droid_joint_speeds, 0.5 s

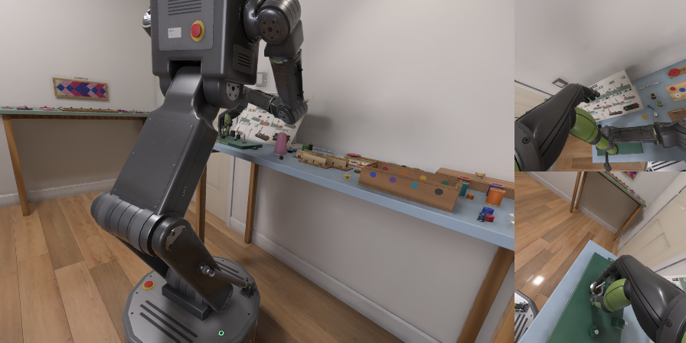R joints 44 0 -68 86 51 -65 -3, 361 179 841, -13 3 -99, 26 97 0, 13, tips 16 26 124, 15 64 126, 7 44 67, -10 41 60, -21 40 55. L joints 142 10 -93 103 -76 86 -87, 357 -55 1259, 0 0 -100, -100 0 0, 96, tips 15 12 123, 21 -106 124, 4 -106 125, -13 -107 122, -28 -104 102. Torso joints 457. Base. Camera -575 -528 1005, 85 45 -28, 49 -87 9

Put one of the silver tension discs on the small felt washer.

[0.00, -0.01, 0.01, -0.05, 0.04, 0.01, -0.03, 1.00, 0.000, 0.000, 0.000, 0.000, 0.000, 0.000, 0.000, 0.000, 0.000, 0.000, 0.000, 0.000, 0.000, 0.000, 0.000, 0.00, 0.00, 0.00, 0.00, 0.00, 0.00, 0.00, 0.00, 0.000, 0.000, 0.000, 0.000, 0.000, 0.000, 0.000, 0.000, 0.000, 0.000, 0.000, 0.000, 0.000, 0.000, 0.000, 0.000, 0.000, 0.000, 0.000]
